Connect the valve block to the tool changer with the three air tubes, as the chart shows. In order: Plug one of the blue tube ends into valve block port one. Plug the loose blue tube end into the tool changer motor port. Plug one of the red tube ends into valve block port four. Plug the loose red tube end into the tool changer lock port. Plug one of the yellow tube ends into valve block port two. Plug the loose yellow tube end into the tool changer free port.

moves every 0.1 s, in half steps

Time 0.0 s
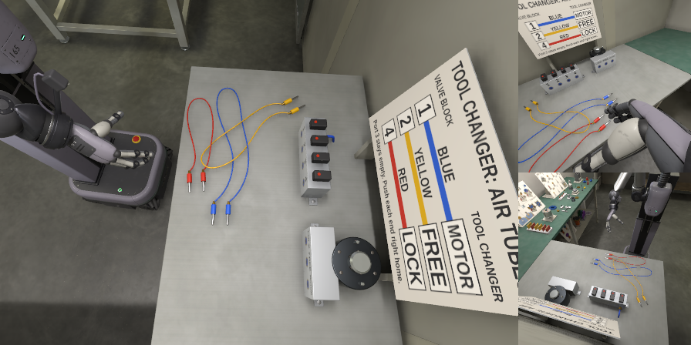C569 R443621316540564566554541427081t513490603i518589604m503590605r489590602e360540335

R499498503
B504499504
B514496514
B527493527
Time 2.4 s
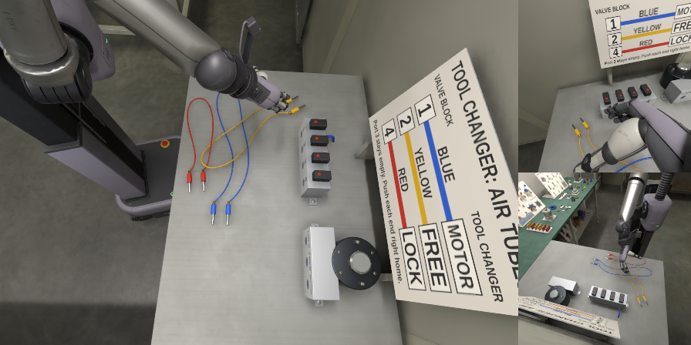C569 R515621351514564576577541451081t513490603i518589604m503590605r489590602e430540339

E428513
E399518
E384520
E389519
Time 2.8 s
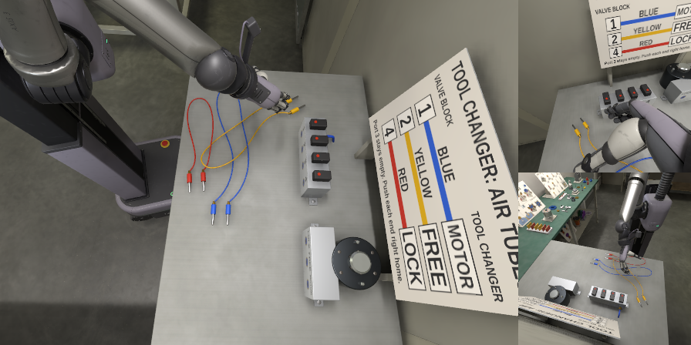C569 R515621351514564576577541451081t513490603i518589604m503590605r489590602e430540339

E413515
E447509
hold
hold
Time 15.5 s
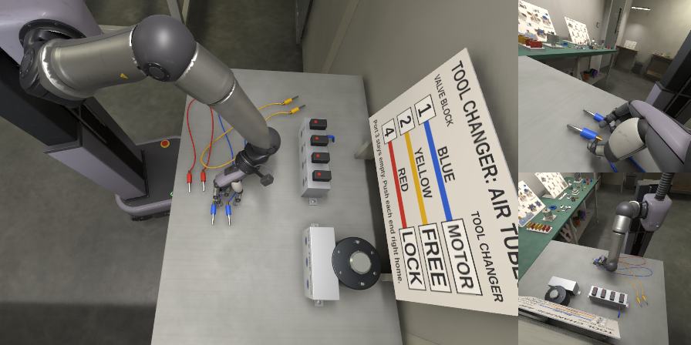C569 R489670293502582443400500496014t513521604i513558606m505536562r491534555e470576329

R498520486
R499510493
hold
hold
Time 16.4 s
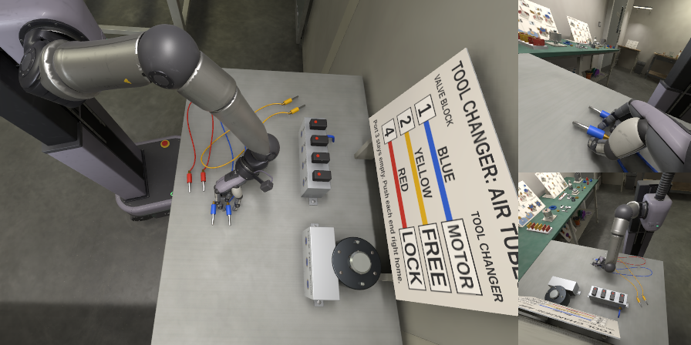C569 R490673291503582442400500495008t513524604i513552605m505536562r491534555e471579328

Rt499504500i500496500
Rt499504500i501495500
Rt499505500i501495500
Rt500504499i501496499
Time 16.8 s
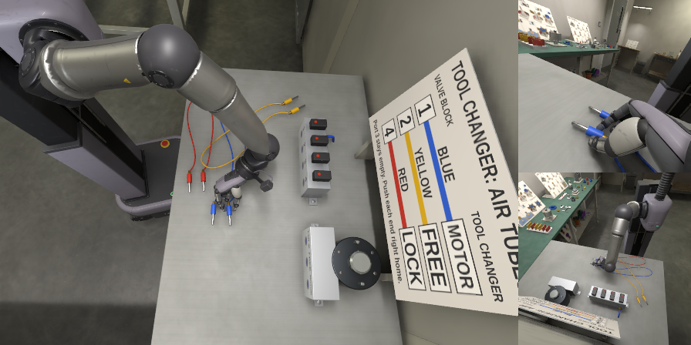C569 R490673291503582442400500495005t514526605i514549606m505536562r491534555e471579328

Rt500512496i502488495m500500498r500500498
Rt501520492i503481491m500500497
Rt501521492i503481491r500500497
Rt501522492i503480491m500500497
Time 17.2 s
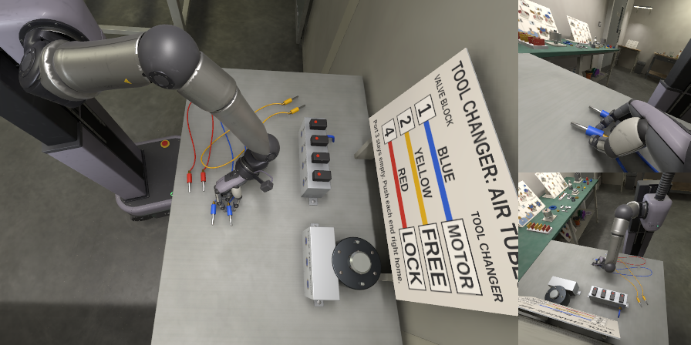C569 R490673291503582443400500495003t514527604i515547605m505537559r491534553e471579328

Rt501521492r500500498
Rm500500497r500500498
Rr500500498
Rm500500498r500498501
Rr500498501
hold
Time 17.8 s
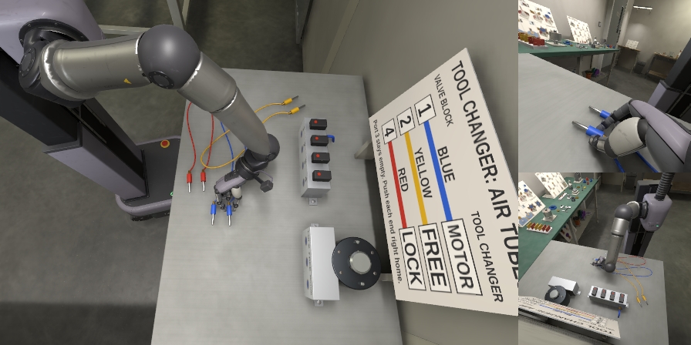C569 R490673291503582442400500495003t514527604i513547605m505537555r492531552e471579328

Rr500498501
hold
Rr500498502
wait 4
R497480500500494500500
R497456503500486500500
R502428512500472500500e470432526
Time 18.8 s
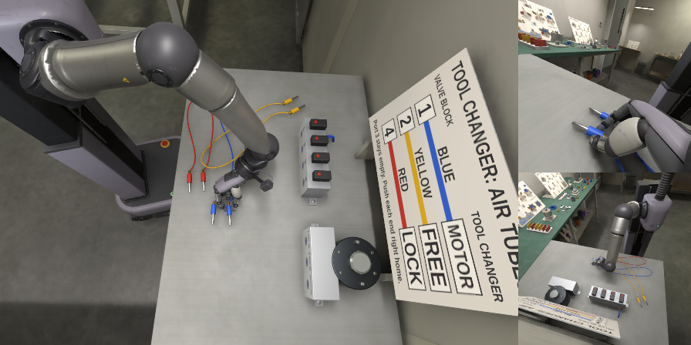C569 R490672291504582443400500493003t513527604i513548605m505537555r492530554e470577328

R506412526500458500500
R517422548500446500500
R529442568500438500500
R537466584498434501500
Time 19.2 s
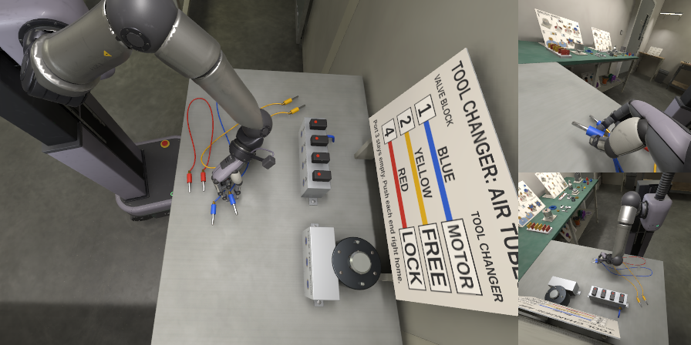C569 R492660296519582446405500468002t513527604i513548605m505537555r492530554e465565335

R543482594498432501500
R546492600500432500500
R546496603501430502500
R547498602501430502500
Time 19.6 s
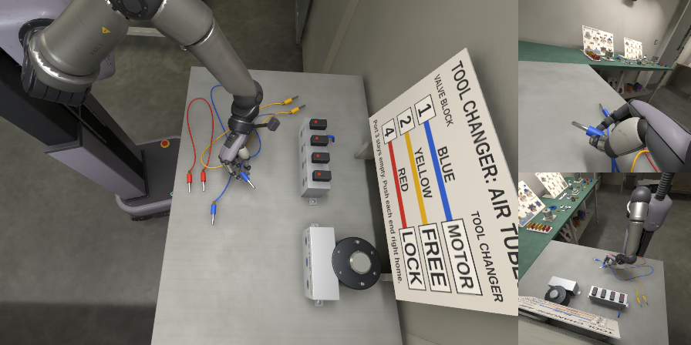C569 R500658311536582456423500436002t513527604i513548605m505537555r492530554e462561345

R547498602501430502500e481490564
R547498602500430500500
R549496600500430500500
R550498599500432500500
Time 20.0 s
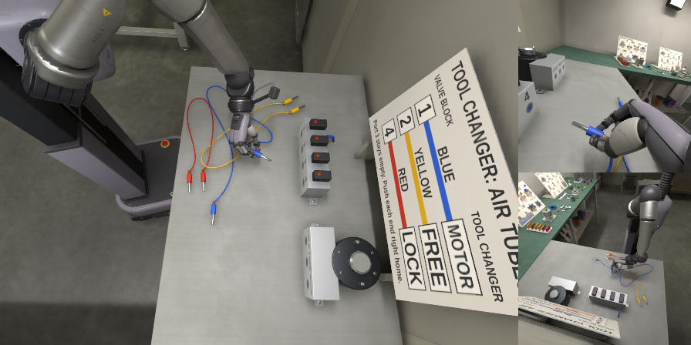C569 R508658327549582472452499412002t513527604i513548605m505537555r492530554e459560354

R555502595501434502500
R566514581501440502500
R574524566501448502500
R570530543502464499500
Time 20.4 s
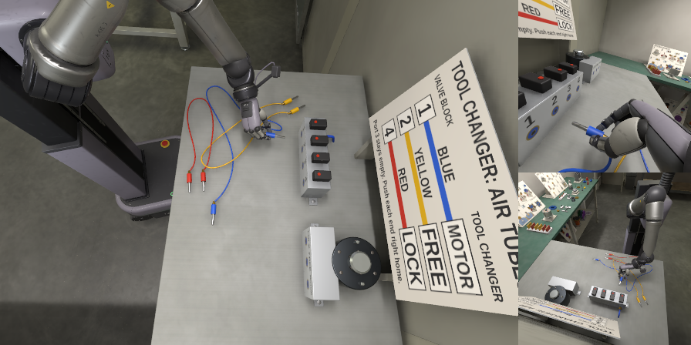C569 R518659341555583490483499401002t513527604i513548605m505537555r492530554e459562359

R560528525502476499500
R539520509
hold
hold
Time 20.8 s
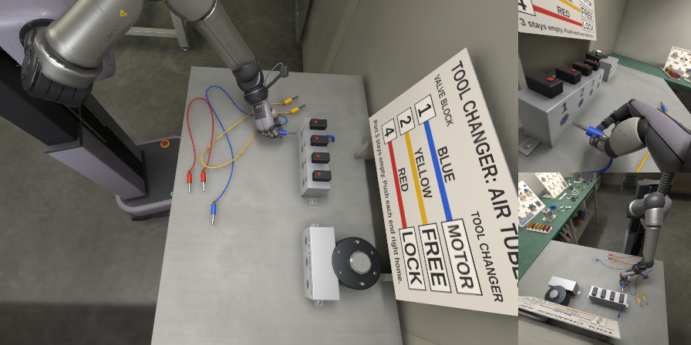C569 R526663344556583496493500400002t513527604i513548605m505537555r492530554e462566360

hold
hold
R507500502
R514500501
R521500500
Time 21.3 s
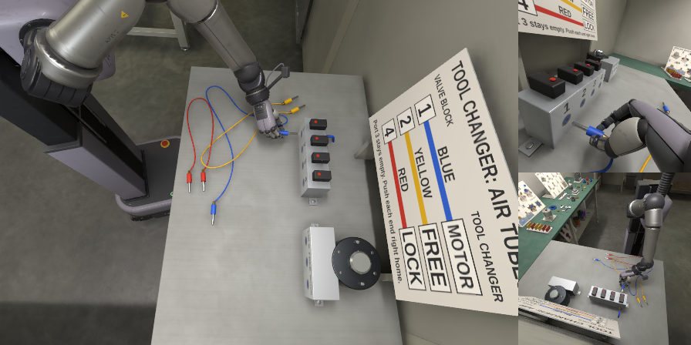C569 R527664344556583496493500400002t513527604i513548605m505537555r492530554e463567360

R524498501
R521500500
R518500503
R515500503
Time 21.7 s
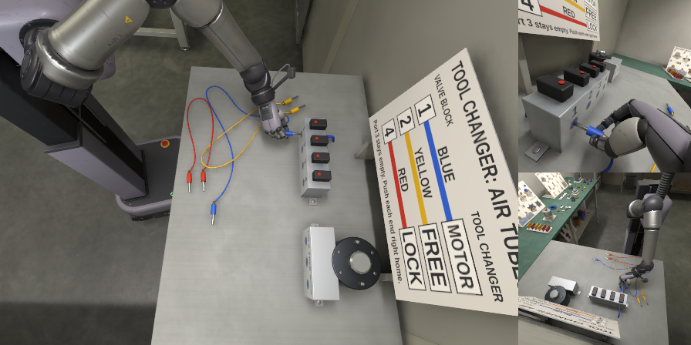C569 R530664344556583496493500400002t513527604i513548605m505537555r492530554e465569359

R514500504
R513500502
R514498501
R517498501
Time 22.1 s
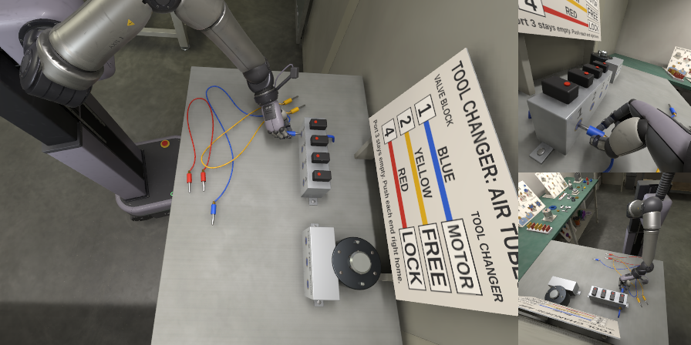C569 R532664344556583496493500400002t513527604i513548605m505537555r492530554e465570358

R517498501
R514500501
hold
hold
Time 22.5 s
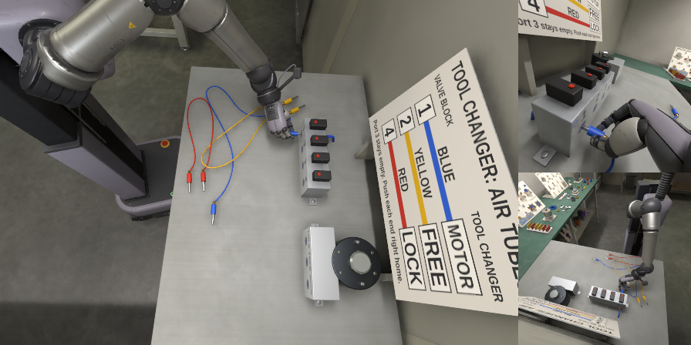C569 R534664344556583496493500400002t512527604i513548605m505537555r492530554e466571357

hold
R497500503500498500500t502516495i503484494r500499501
R487500503500496500500t501505498i501495498e490492513
R474502504500494500500t500499500i500501500r500500499
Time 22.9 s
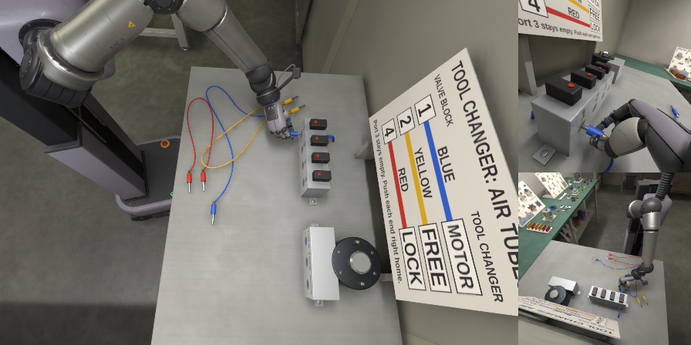C569 R533664344556583497494500400003t514527604i514549606m505537555r492529555e466570358

R467502504500492500500t499498500i499502500r500501499
R467500504t499497500i499503500
Rt499497500
Rt500499500i500503500m500500501
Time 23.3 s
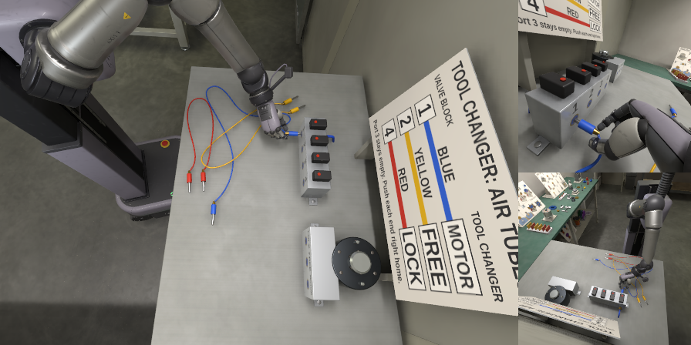C569 R529664345556583499497500400008t512524604i513552606m505537555r492530554e464568360

Rm500500502r500502501
Rt500501500r500503501
Rm500500502r500503501
Rt500504500i500494499m500500505r500502501
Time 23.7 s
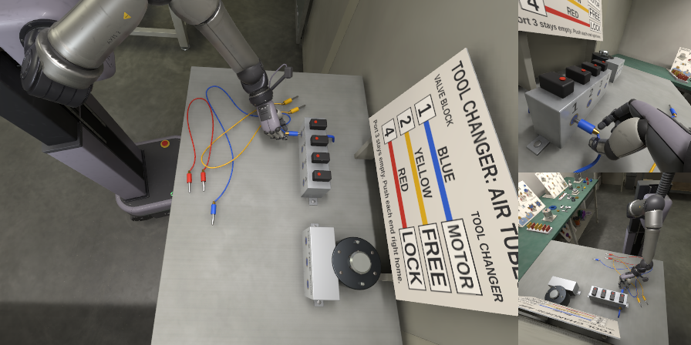C569 R529664345556583499497500400008t512525604i513554606m506537558r492533555e463568360

Rt500505500
Ri500494500
Rt500504500i500496500
Rt500505500i500501500
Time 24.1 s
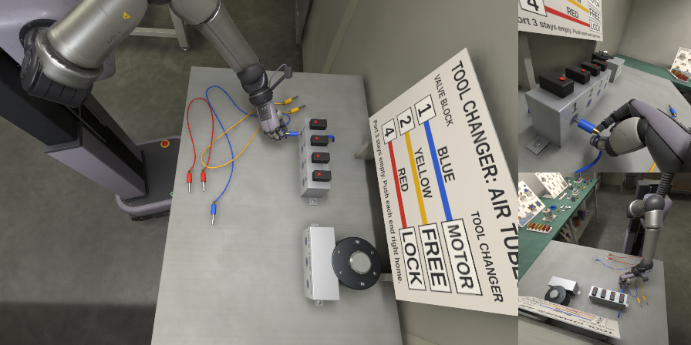C569 R529664345556583499497500400002t512528605i513548606m506537562r492533555e463568360

Rt500505500
Rt500506500
R500498500t500507500
Rt500508500
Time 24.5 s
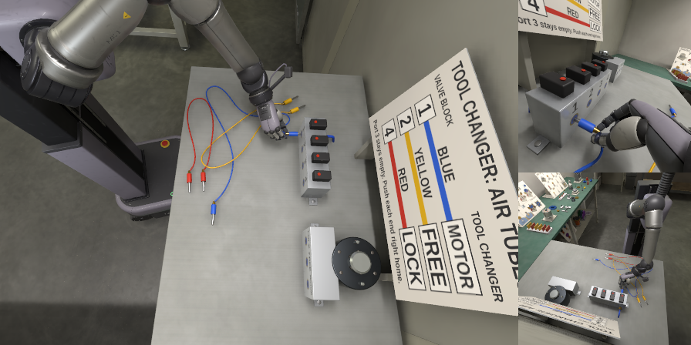C569 R529664345556583499497500400000t512532606i513550606m506537562r492533555e463568360

R502500499t501509499
R504500499t501509497i501494499
R507500499t502519493i502484495m500500498r500501498
R513500500t503526490i504477491m500500497r500500497
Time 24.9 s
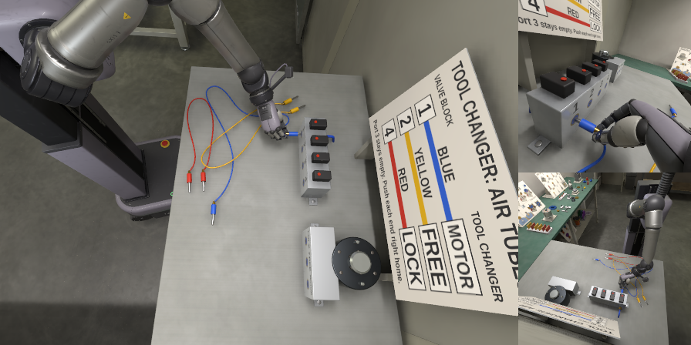C569 R530664345556583499497500400000t511534606i513549606m506537561r492534554e464568360

R518500503t504527489i505476490
R524498503t504527489m500500497r500500498
R529498504i505476489r500500498
R533498501m500500497r500500498
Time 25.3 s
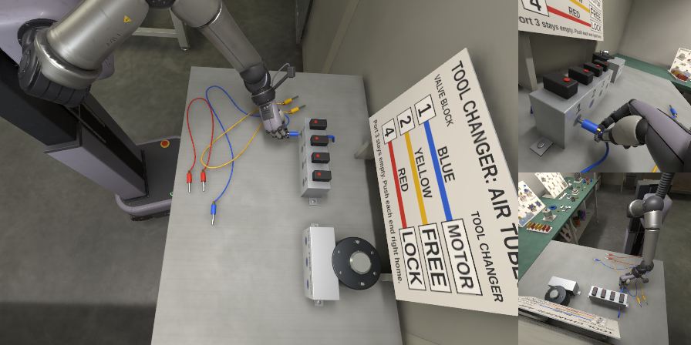C569 R531664345555583498496500400000t508537605i513550606m506537558r492534551e465569359

R534498503r500500498
R535500501
R531502503m500500497r500501498
R525500502
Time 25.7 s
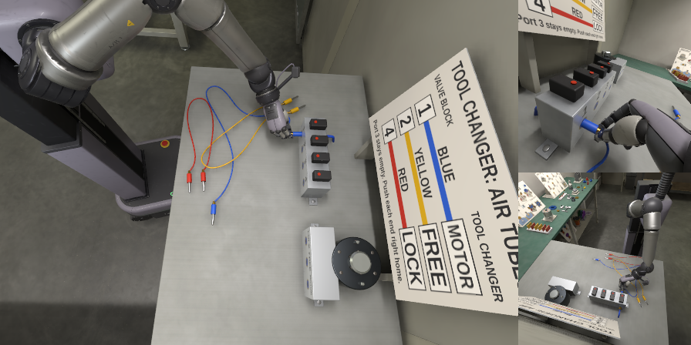C569 R533664345555583498496500400000t509537605i513550606m506538556r491534549e466571359

R523498502
Rm500500498r500501498
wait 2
R513500500
R504500499
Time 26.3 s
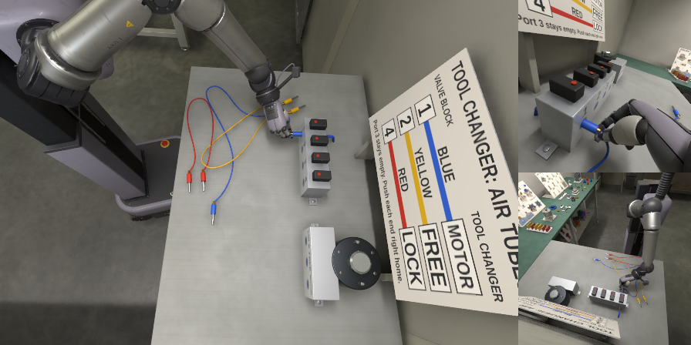C569 R533664345555583498496500400000t509537605i513550606m506538554r491535547e466571358

R493500498
R483500496
R482498497
hold
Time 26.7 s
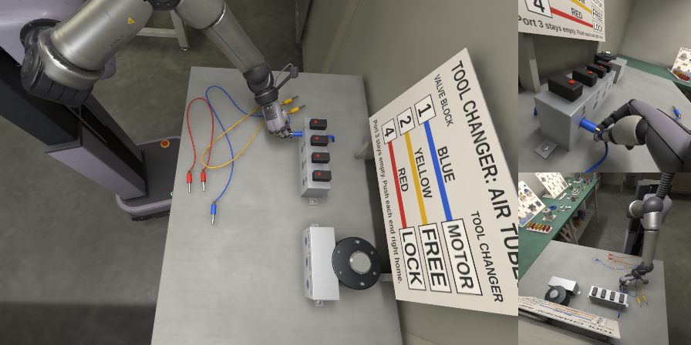C569 R533664345556583499497500400000t510536605i513549606m506538554r491535547e465569359

hold
R487498498
hold
hold
Rt504523490i504478490
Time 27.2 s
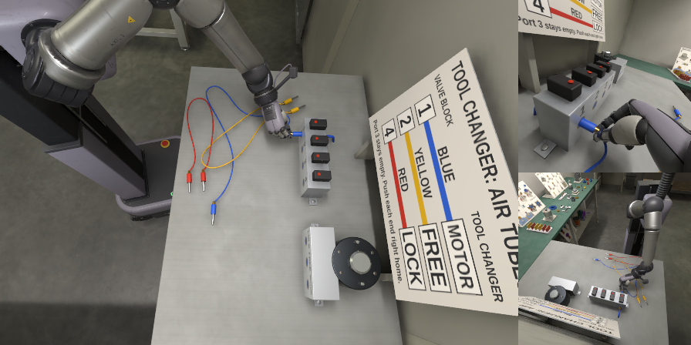C569 R532664345556583499497500400000t510536605i513549606m506538554r491535547e465569359

R490496498t503508496i502490495m500500502r500499503
R483480499t502490500i500504499m500499506r500499504
R475460498498504501500t502487499i499509499m500499508r500499508
R458438497499518498500t499486498i499511500r500499505
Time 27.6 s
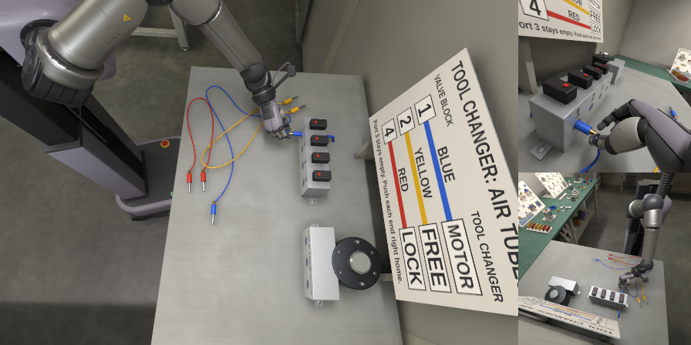C569 R530661344556583498496500400007t514526605i513554605m506537560r492534553e463567359

R441430492499534498500i499507500r500500504
R428446474499550498500t499496499
R420468455499564498500r500500501e482474491
R414488439498572501500t500501501e494488490
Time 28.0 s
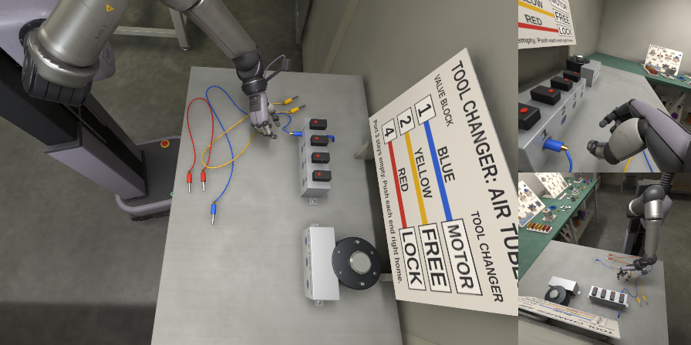C569 R520654339555582483471500404015t512520604i513558605m506537562r492534555e459561357

R412500430497576500500
R411506426497578500500
R412508425499578498500
R412510425499578498500
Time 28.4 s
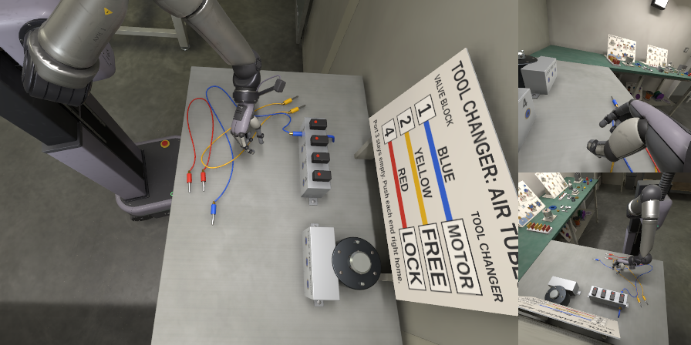C569 R506654327544582462435500424015t513520605i513558605m506537562r492534556e459560354

R412510425499578498500
R412510425497578500500
R414508423497578500500
R416510422498578501500
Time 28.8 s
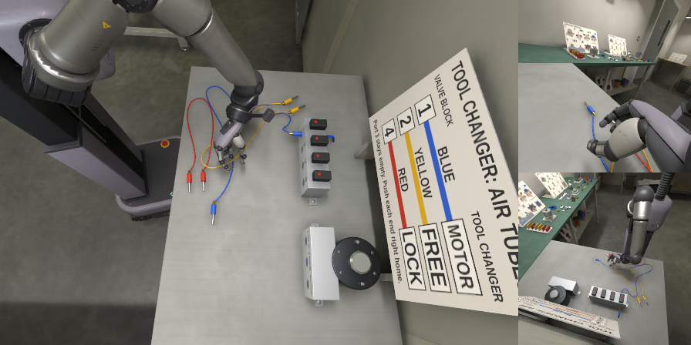C569 R493656314525581447410500457015t513520605i513558605m506537562r492534556e461561347

R418514422500576500500e509510437
R428526425499570498500
R440540430499558498500
R461546444497542500500
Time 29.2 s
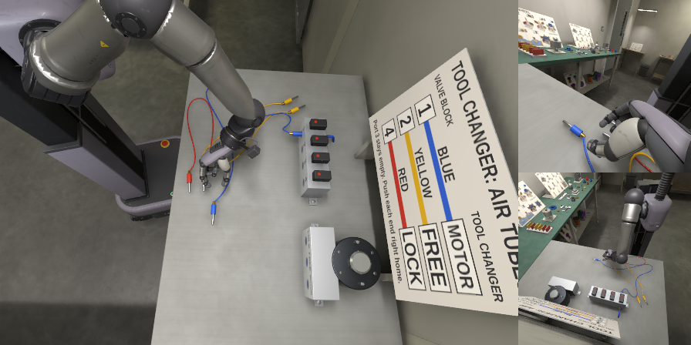C569 R481661302505581442400500492015t513520605i513558605m506537562r492534556e463564337

R476544460500526500500
R488530476
hold
hold
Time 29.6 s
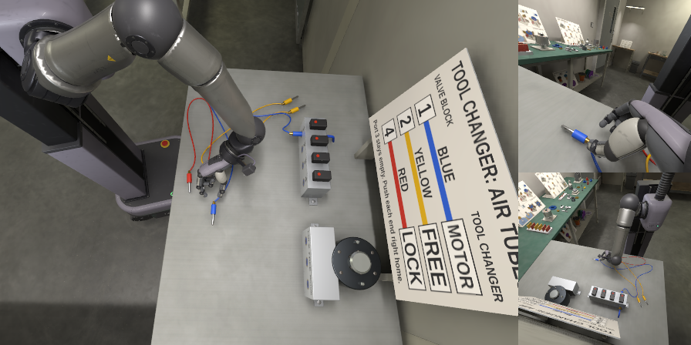C569 R479665298500581441400500500015t513520605i513558605m506537562r492534556e466568332

hold
hold
R501508492
R500516482
R501528470
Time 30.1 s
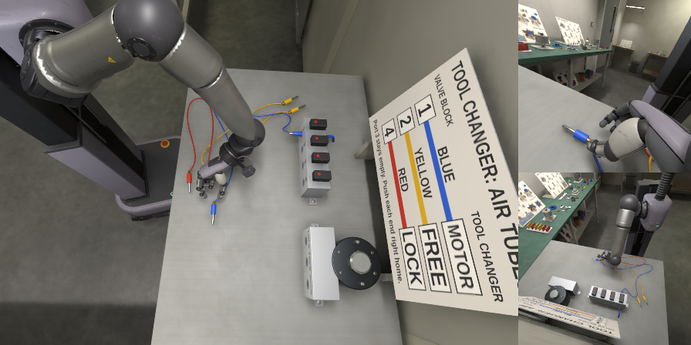C569 R479667297500581441400500500015t513520605i513558605m506537562r492534556e467569332

R501536465497500500500
R501536467
R501532476
R498520486
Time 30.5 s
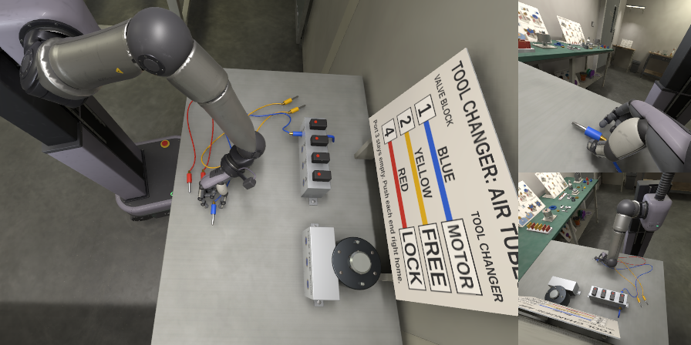C569 R480672292500580441400500500015t513520605i513558605m506537562r492534556e469574330

hold
hold
hold
Rt499505500i500497501
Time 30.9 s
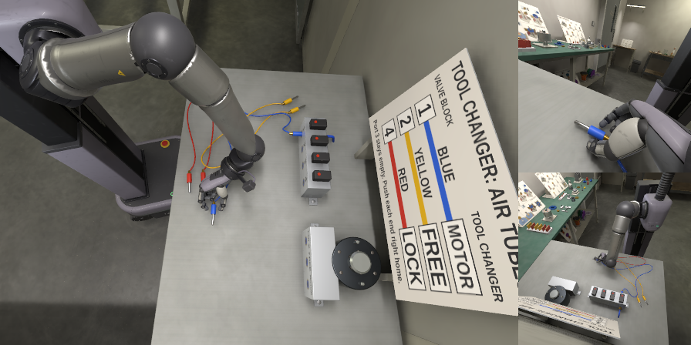C569 R480673291500580440400500500014t513521605i513558605m506537562r492534556e470575329

Rt499506500
R498502501i500495500
Rt499506500i500493500
Rt499506500i500493500
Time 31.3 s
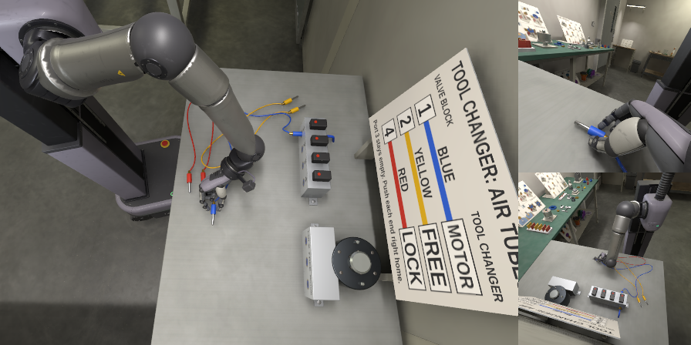C569 R479673291500580440400500500006t514526605i513553606m506537562r492534556e470575329

Rt499506500i501493500
Ri501491499
Rt500509497i502489497r500500499
Rt501517493i503482492m500500497r500500497
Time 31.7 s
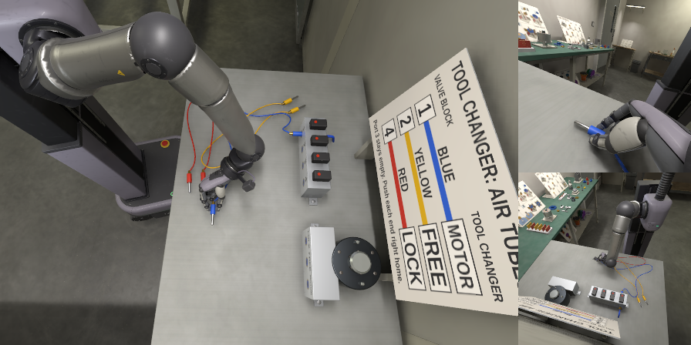C569 R479673291500580440400500500002t514528605i514550607m506537562r492534555e470575329

Rt501523490i504477489
R500502500t501523490
Rm500500497r500500498
Rr500500498
hold
Rm500500497r500500498
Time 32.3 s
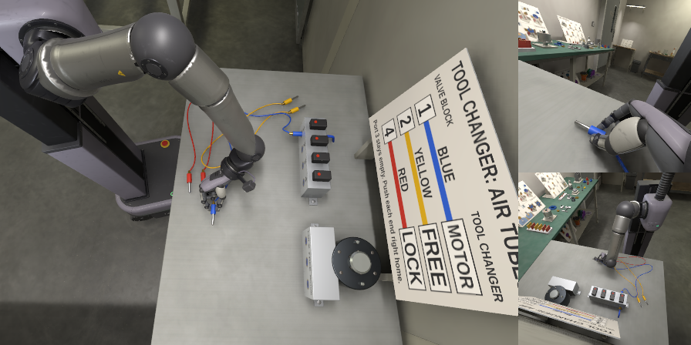C569 R480673291500580440400500500001t514529605i513549606m506537557r492534551e470575329

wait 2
Ri503483493m500500499r500498502
hold
Rt501522491
Rt501521491r500498502
hold
Ri502484494r500498502
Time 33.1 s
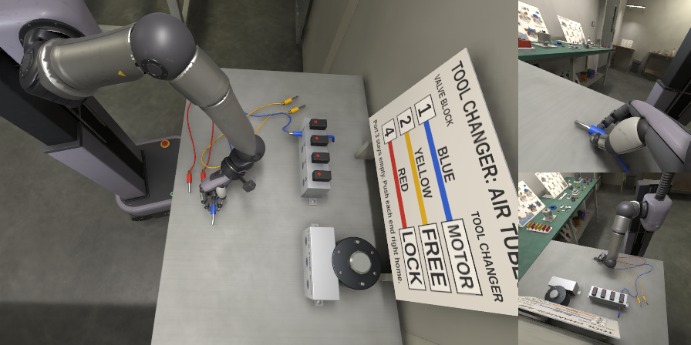C569 R480673291500580440400500500001t514530605i514550606m506537554r492531553e470575329

hold
hold
hold
R497480503502492499500
R498456501502484499500
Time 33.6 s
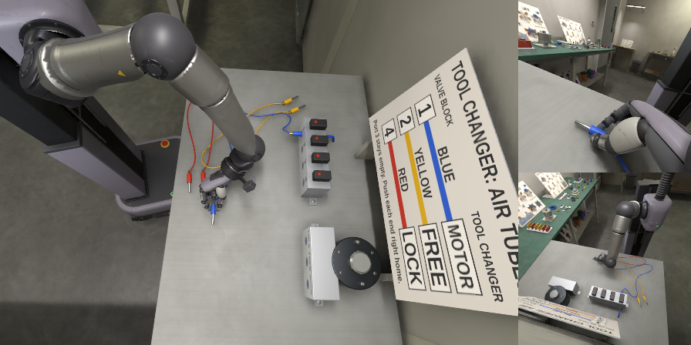C569 R480673291500580441400500499001t513530604i513551606m506537554r492529554e470575329

R504428492500468500500
R510414478500456500500e456426522
R523422459501444502500
R536444441501436502500
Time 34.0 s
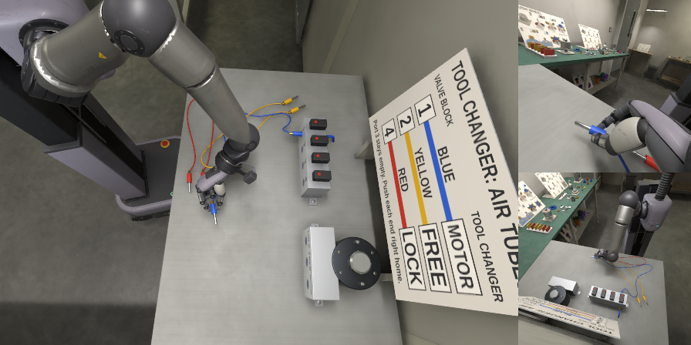C569 R482662288513581443402500479001t513531604i513552606m506537554r492529554e464565332

R547466426500432503500
R555482417498428501500
R560490413500428500500
R561494411500428500500
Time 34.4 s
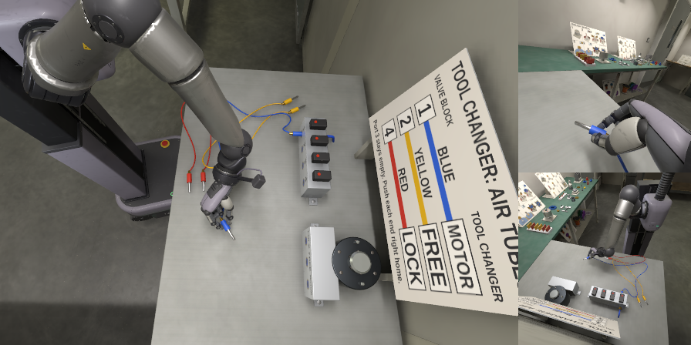C569 R490658276532581451416500445000t513531604i513552606m506537554r492529554e461561330

R561496409500428500500e503508485
R561496409500426500500
R561496409500426500500
R561496409500426500500
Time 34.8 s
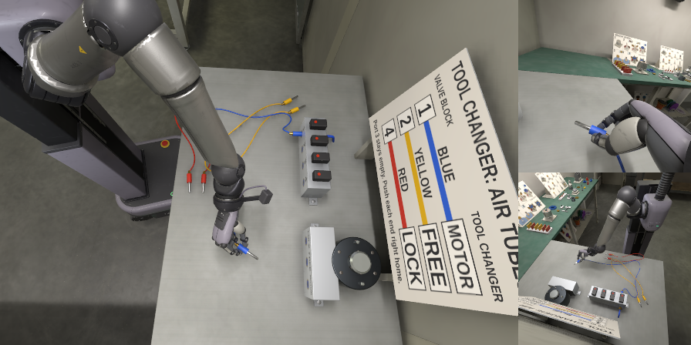C569 R501658262548581467443500418000t513531604i513552606m506537554r492529554e461563327

R563498410501428502500
R565504413501432502500
R576514422501438502500
R582524436500448500500
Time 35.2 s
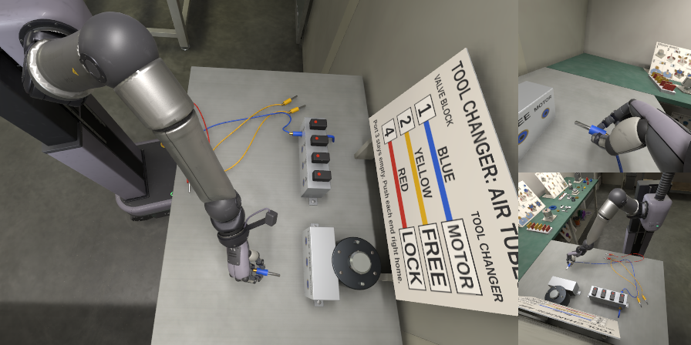C569 R512658250556582487477500403000t513531604i513552606m506537554r492529554e460567315

R577528455499462498500
R563526473499476498500
R541518486
hold
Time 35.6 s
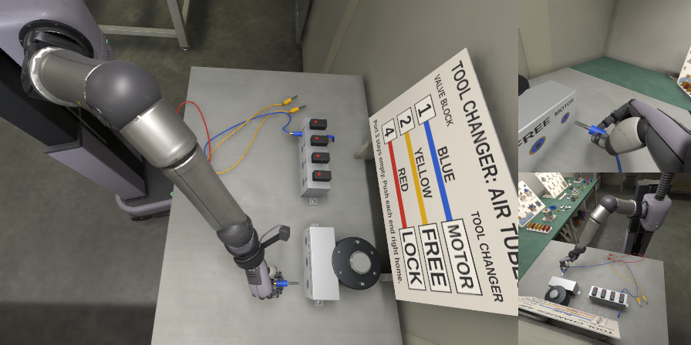C569 R523663244557582497494500400000t513531604i513552606m506537554r492529554e460575306

hold
R501500502
hold
hold
R508498501
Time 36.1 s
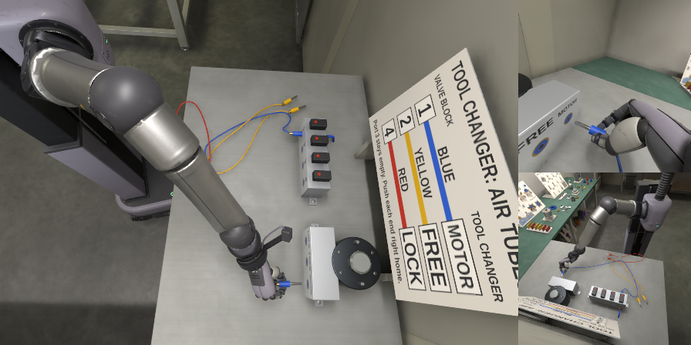C569 R524663244557582497495500400000t513531604i513552606m506537554r492529554e461576306

R517500499
R526498499
R527500501
R523498502
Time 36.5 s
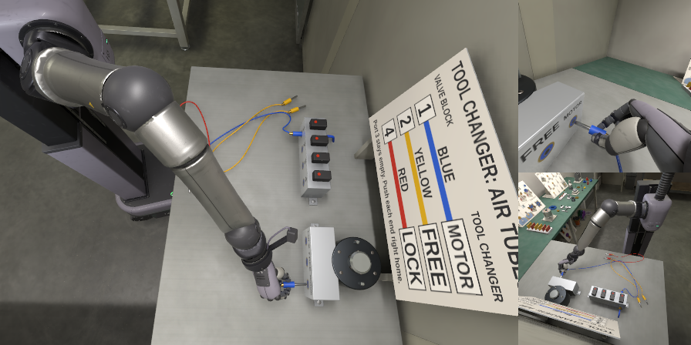C569 R527663244557582497495500400000t513531604i513552606m506537554r492529554e464578309

R518500503
R514500504
R514500504
R514500504
